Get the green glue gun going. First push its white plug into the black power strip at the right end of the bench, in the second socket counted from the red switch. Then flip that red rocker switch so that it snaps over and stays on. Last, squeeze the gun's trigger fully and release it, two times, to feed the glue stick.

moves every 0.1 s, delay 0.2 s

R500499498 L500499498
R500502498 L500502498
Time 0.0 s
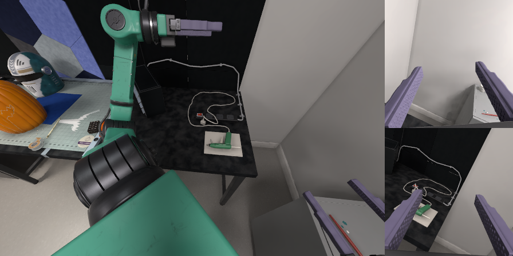C550 R573571275485507599594471517080e543602167 L518523361599507514515462409080e446580317

R499509499e499509500 L499509498e500510500
R499517499e500518500 L499516498e500517500
R500519499e502522500 L500519499e500520501
R500515499e502518500 L500515499e500516501
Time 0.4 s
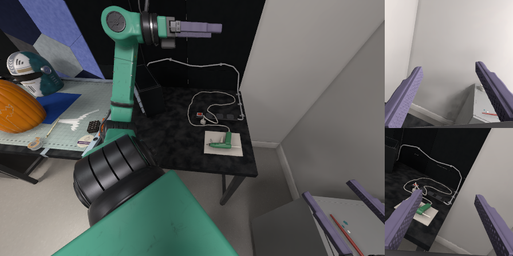C549 R573571275485507599594471517080e543601167 L518524361599507514515462409080e446580317

R500508498e501510500 L500507499e500509501
L499501498
hold
hold
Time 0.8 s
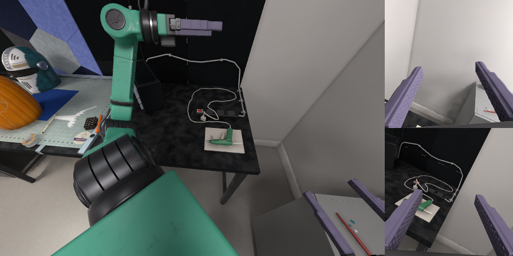C550 R573570274485507599594471517080e544602166 L518523361599507514515462409080e446580318

hold
L500513502500497502500
L500528505500494505496
L499540508500492508500
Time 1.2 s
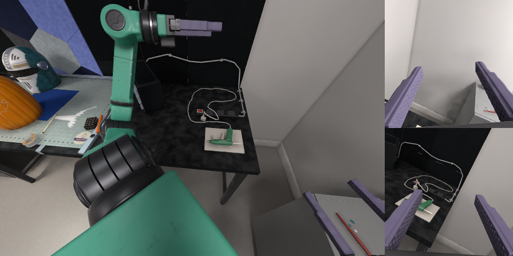C550 R573571274485507599594471517080e543602166 L518526362598508515517462409080e446582317

L498548510500490510493
L498552511500489510500
L497553512500489510497
L497553512499489511500
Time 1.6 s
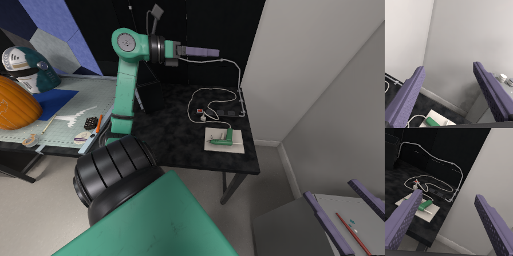C550 R573571274485507599594471517080e544602167 L518545366594520529535466413073e445590308

L497553511499489511500
L497552511500489511500
L497552511500489510495
L497553511499489510500
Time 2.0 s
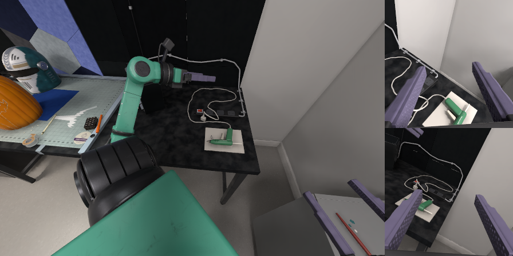C550 R573571274485507599594471517080e544602167 L517569372583534544553472420070e443595297

L497552511499489511497
L496552511500489511500
L496552511500489510497
L496552511499489510500e506507488
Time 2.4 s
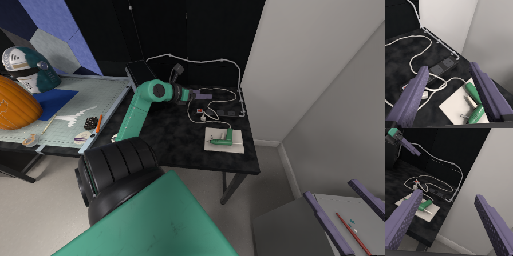C550 R573571274485507599594471517080e544602167 L516589377571545554567480429062e442598291

L496552511499488510500e509508491
L496552511500488510500e511508493
L496550510500489510496e513509494
L496542508500491509500
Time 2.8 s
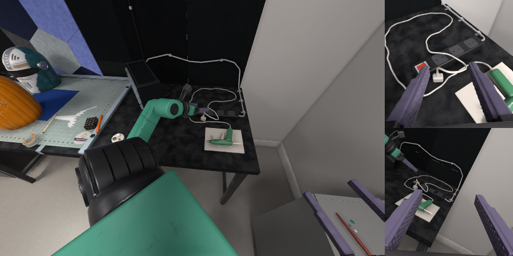C550 R573571274485507599594471517080e543602167 L514614383552555566582492443059e445601285

L497532506500493507500
L498518503500495504500
hold
hold
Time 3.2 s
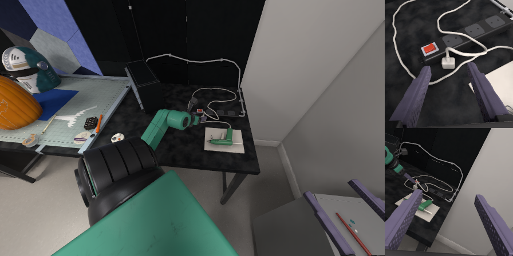C550 R573571274485507599594471517080e543602167 L513629386539560570588500452055e450604284

hold
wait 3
L499498499
hold
hold
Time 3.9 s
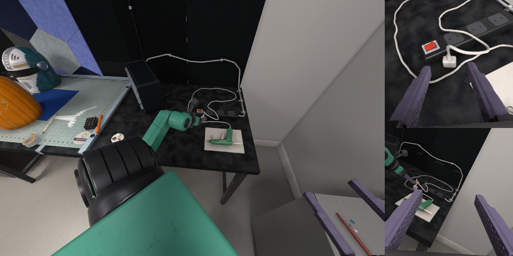C550 R573571274485507599594471517080e543602167 L513629386538560571588500452055e450604284

hold
L498505501498505501491
L498511503496509501484
L500515507496509501500
L503517510497508501500
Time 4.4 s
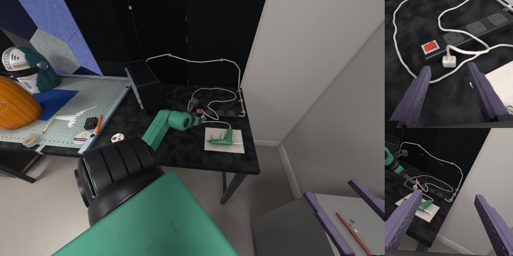C549 R573571274485507599594471517080e543602167 L513630386541562568586500448046e448602287

L505516511499505501500
L507513511
L508511510
L508511510
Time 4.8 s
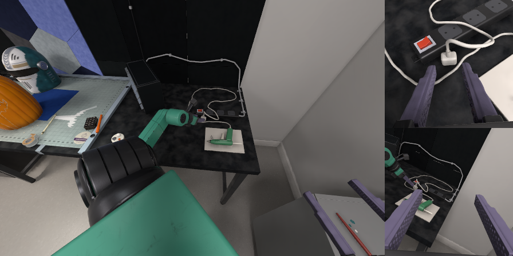C550 R573571274485507599594471517080e544602166 L514637390546564561580499441039e448601292

L508511511
L508511510
L505506505
L501501501
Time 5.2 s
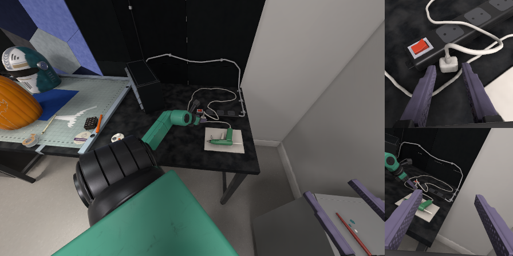C550 R573571274485507599594471517080e543602167 L518642395546564561580499440039e453601296

hold
L499499499500500500461
L499499499
hold
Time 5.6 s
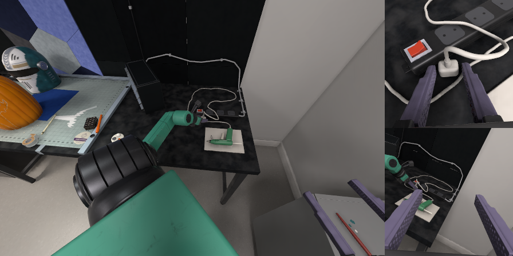C550 R573571274485507599594471517080e543602167 L519644397546564561580499441039e454601298

hold
hold
hold
L500490499
L500481499
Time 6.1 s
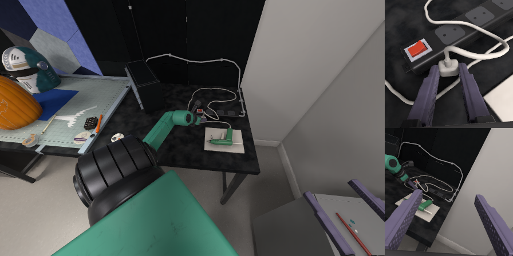C550 R573571274485507599594471517080e543602166 L519644396546564561580499440029e454601298

L499472499
L501467499500499500500
L507466501500496500500
L513470505500493500500
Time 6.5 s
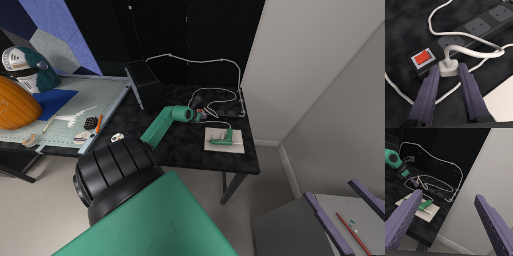C550 R573571274485507599594471517080e543602166 L519636396546564561581500441029e453600298

L521482508500488500500e527504509
L527493509500485500500e534504510
L531496508500485500500e517489525
L530498506500486500500e495465547
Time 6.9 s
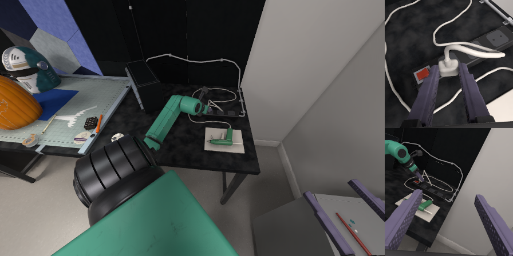C550 R573571274485507599594471517080e543602166 L527626400535565568589499455029e462601303

L524502506500486500500e495450555
L518505507499486500500e510451547
L516503508499486500500e525460534
L515501507500487500500e531471522
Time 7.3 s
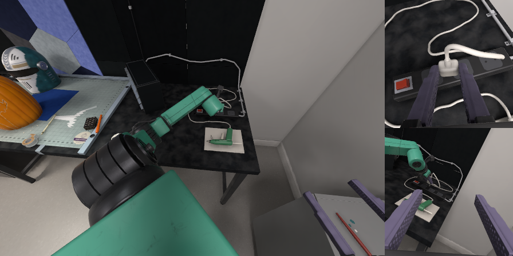C550 R573570274485507599594471517080e543602166 L539627403520564574597500474029e464584322

L514499505500489500500e531480513
L509498502500494500500e520490506
Le508496502
R498499499
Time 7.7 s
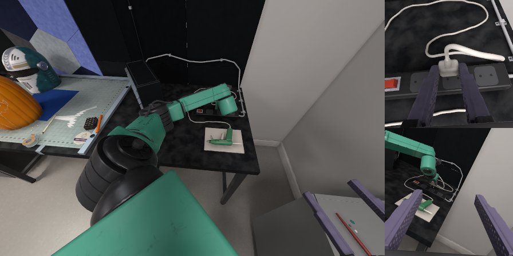C550 R573571274485507599594471517080e543602166 L545627406508565576599500490029e475575329

L499499499
hold
hold
L501499499
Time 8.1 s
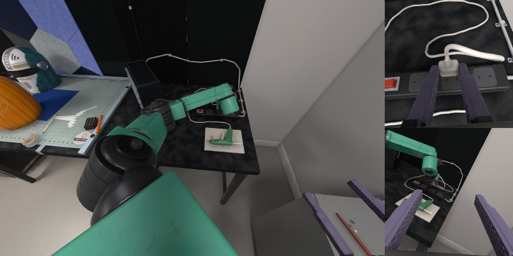C550 R573571274485507599594471517080e543602166 L545627406508565576599500489029e475575329

hold
hold
hold
L500504499
L500510499
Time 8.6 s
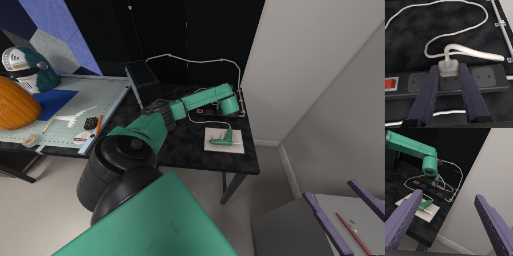C550 R573571274485507599594471517080e543602166 L545627406508565576599500489029e475575329

L500512498
L499512499
L500512499
L499511499
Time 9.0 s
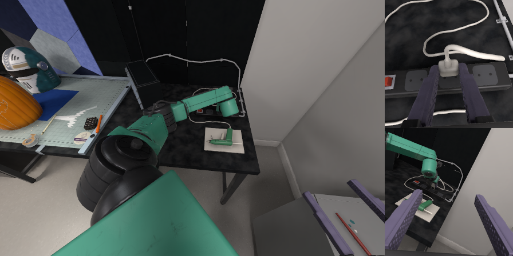C550 R573571274485507599594471517080e543602166 L545632405508565576599500490029e477576328

L500510499
L499510499
L500509498
L499511499
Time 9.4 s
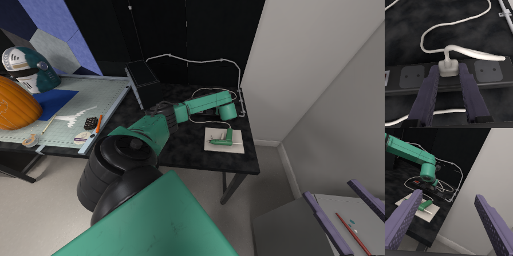C550 R573571274485507599594471517080e543602166 L545637406508565576599500490029e479576328

L499512499
L500510499e503498501
L500503499e500494504
L500497499e497492504
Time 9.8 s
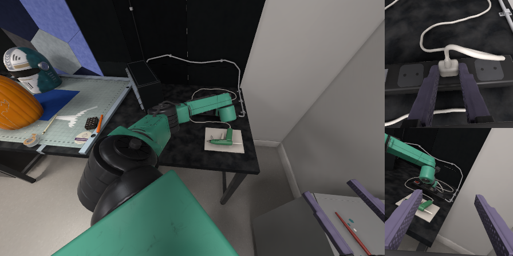C549 R573571275485507599594471516080e544602168 L546637407509563577599499490029e480575330

L500496499e499494503
hold
hold
hold
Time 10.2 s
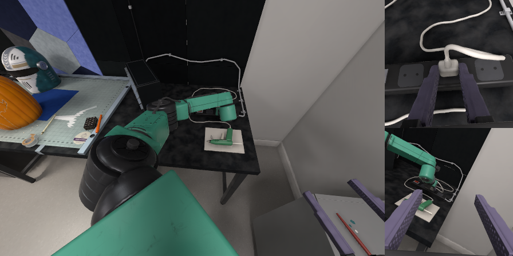C550 R573571274485507599594471517080e543602166 L545637405508564576599500490029e479573329

L500497499
L500498499500500500515
L500499499
hold
hold
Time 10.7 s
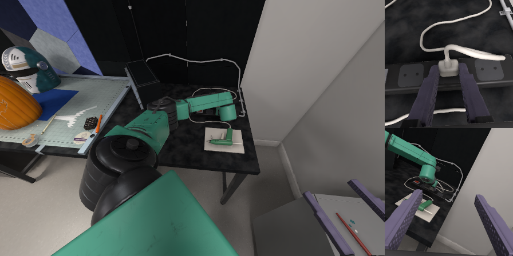C550 R573571274485507599594471517080e543602166 L545637406508564576599500490035e479573330

L499498498
L498493492
L496487486500500500490
L486483487500501500500
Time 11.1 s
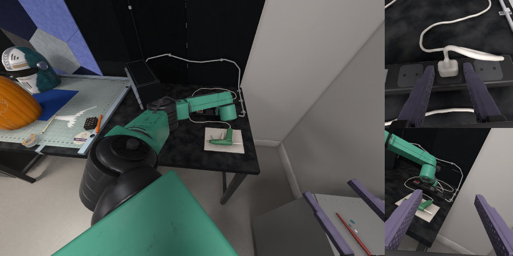C550 R573571274485507599594471517080e543602166 L545636404508564576599500490044e478572330

L474484494500502500473
L461490506501503500500
L454497516502504500483
L452501520502505500500
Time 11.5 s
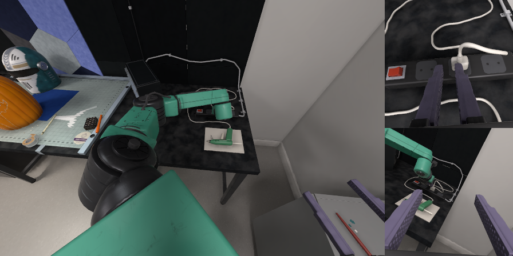C550 R573571274485507599594471517080e543602166 L538630402510564576599500487017e469569331

L456504518501504500500
L472510511
L489516504500501500500
L498516499
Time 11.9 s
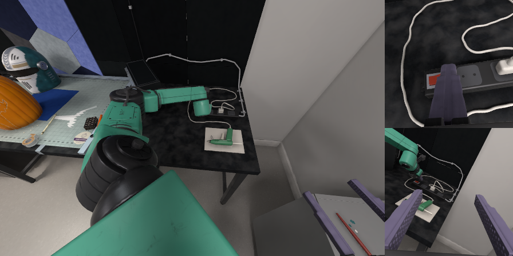C550 R573571274485507599594471517080e544602166 L519632410514562577598500482000e455563330

L500511499e505502501
L500505498
hold
R499499499
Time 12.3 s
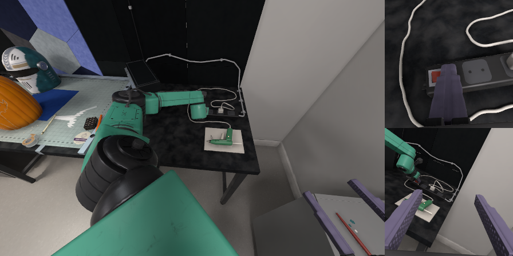C550 R573571274485507599594471517080e543602167 L518638410515562577598500481000e455564330

hold
L497498498500500501510
L497487495500500501508
L497474490500499500517
L501467479499500500500
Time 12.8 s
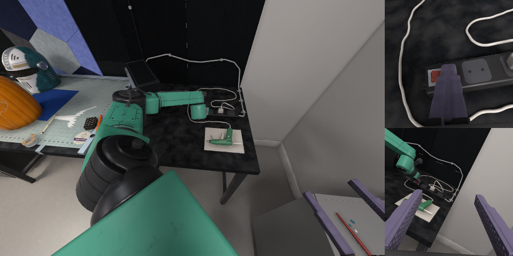C550 R573571274485507599594471517080e543602166 L519637410516562577598499480007e454563330

L510467467499501500523
L519480458499501501500
L525494452498502501512
L528502450498502501500
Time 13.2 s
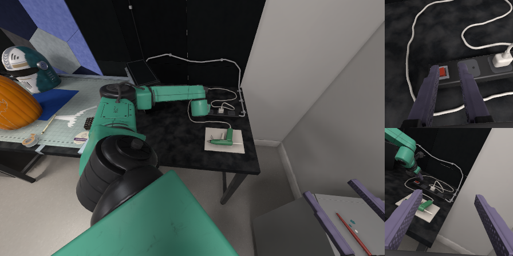C550 R573570274485507599594471517080e544602167 L521625400516563576598500480029e450558329

L528503449498502501512
L527502449498502500500
L527501449498502500512
L527502449498502501500
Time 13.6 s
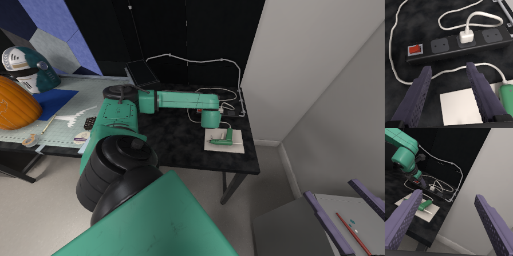C550 R573571274485507599594471517080e543602166 L531626381517565574597500477053e452561330

L526503451498502501507e526515502
L522502459
L517501468499501500500
L509500481
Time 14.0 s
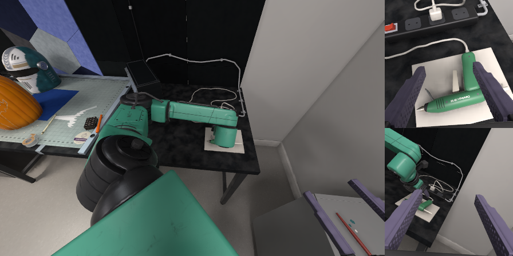C550 R573571274485507599594471517080e543602167 L543627358519567571596500474072e464569331

hold
L499500499
hold
hold
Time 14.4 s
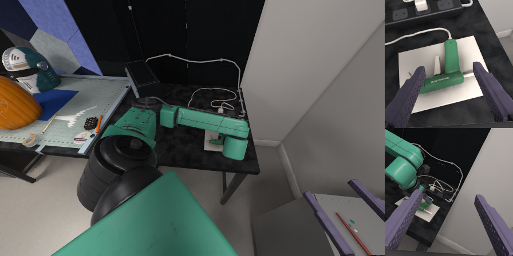C550 R573571274485507599594471517080e543602167 L547627351520568571596500473072e467571330

hold
hold
L499499500
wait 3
L501498504505500499500e506490505
L503498507510501497500e516476510
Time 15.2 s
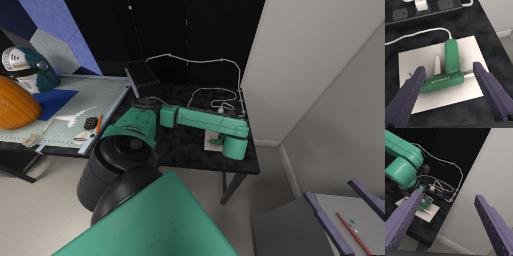C550 R573571274485507599594471517080e543602167 L547627352520568571596500473072e467571330

L502496510510500497500e518471511
L500497506e511483506
L499499502501500500500
hold
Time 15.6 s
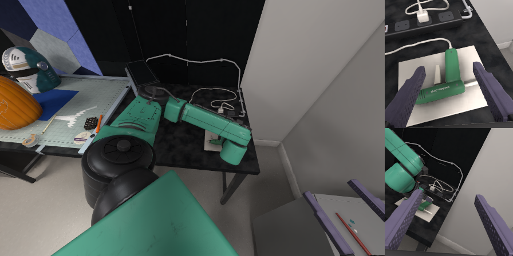C550 R573571274485507599594471517080e543602167 L547627355522558578596500473072e472562334

hold
L493500510500499500493
L486500522500499500481
L480501533499499500500
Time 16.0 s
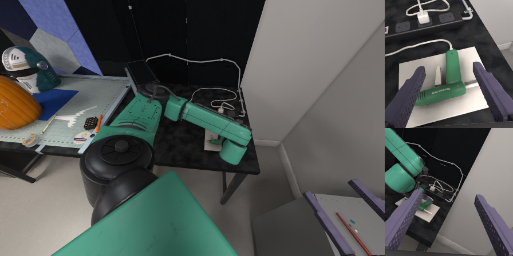C550 R573570274485507599594471517080e543602167 L547627357522559578596500473067e471562334

L477502539499498500487
L475501542499498500500
L475501542499498500488
L475501542499498500500
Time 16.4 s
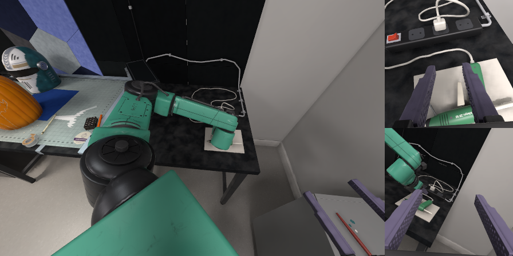C550 R573570274485507599594471517080e543602166 L538628373520560578597500476040e462558333

L475501542499498500488
L475501542
L475502542499498500491
L475502542
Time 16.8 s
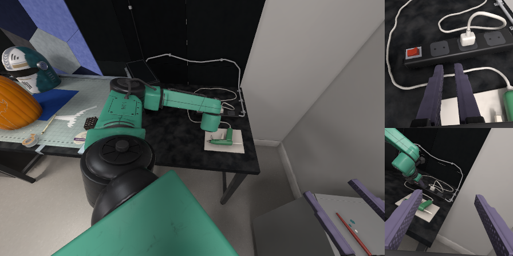C550 R573570274485507599594471517080e543602166 L529628389517561577598500478016e456556332

L476502540499498500495e501496501
L482507530
L489513518
L495515507
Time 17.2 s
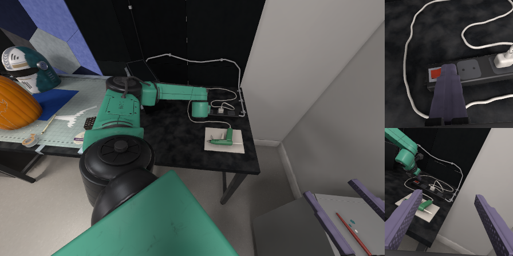C550 R573570274485507599594471517080e544602166 L518631408515562577598499481000e455555332

L499512501
L500510498
L500507498
L499505498
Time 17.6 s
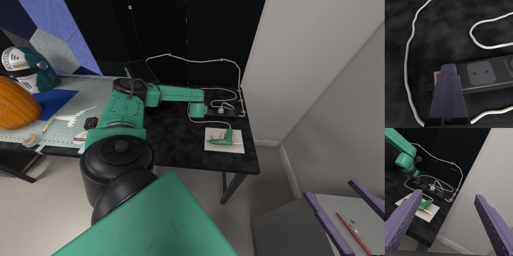C550 R573570274485507599594471517080e543602166 L517637411515562577598499481000e458557332

hold
hold
L499490496499500501510
L499478491499500501514
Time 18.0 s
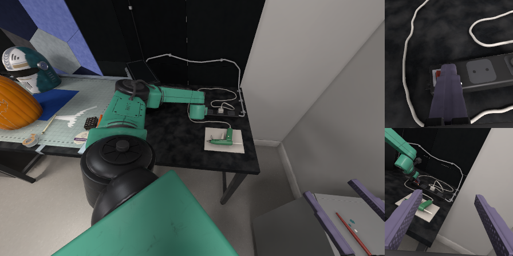C549 R573571275485507599594471517080e544602167 L517638411515561577598499481000e458558333

L502467484
L506466475500500500521
L514478466499501500500
L521492459498502500510
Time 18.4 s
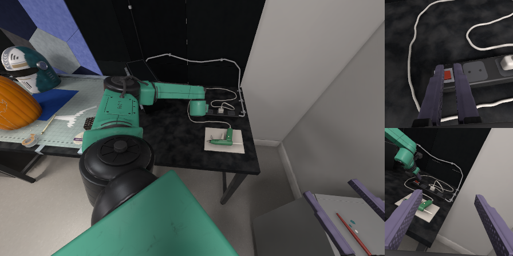C550 R573570274485507599594471517080e543602166 L517628405515562577598500481024e453555331

L524500457
L524502457499502501510
L524502456498502501500
L524502455498502500511
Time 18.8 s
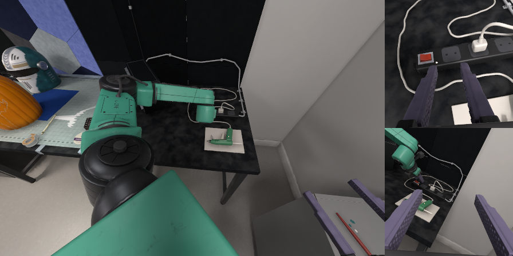C550 R573570274485507599594471517080e544602167 L526625389517564575598500479044e452554331

L524502456498502500500e521506505
L524502457499502501510e524504506
L524502457499501501500
L522502457498501500506
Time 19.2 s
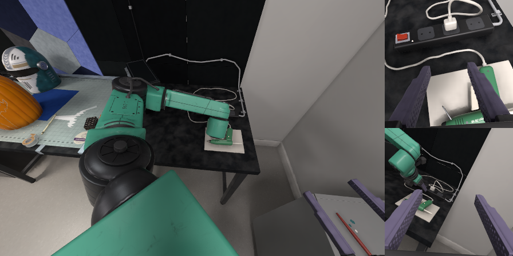C550 R573570274485507599594471517080e544602167 L536626371519566573597500475065e458556333

L519502463498502500500
L515501472
L508500485
L502500495
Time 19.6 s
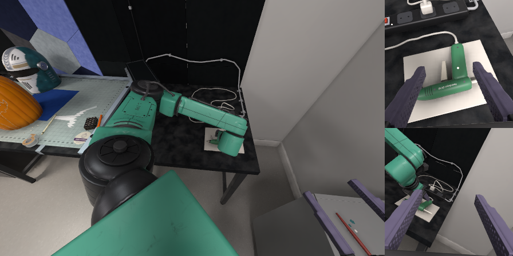C550 R573571274485507599594471517080e543602167 L545627354520567571596500473072e468559334

hold
hold
L499499499
hold
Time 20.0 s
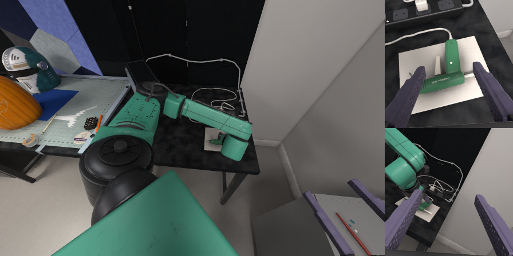C550 R573571274485507599594471517080e543602166 L546628352520567571596500473072e471560334

hold
hold
hold
hold
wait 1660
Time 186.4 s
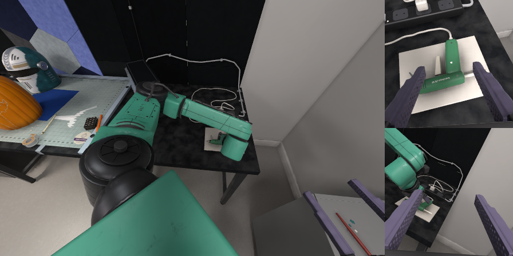C550 R573571274485507599594471517080e543602167 L546628352520567571596500473072e471560334

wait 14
L501506505
L503513511
L504520516499500501500
L505523517
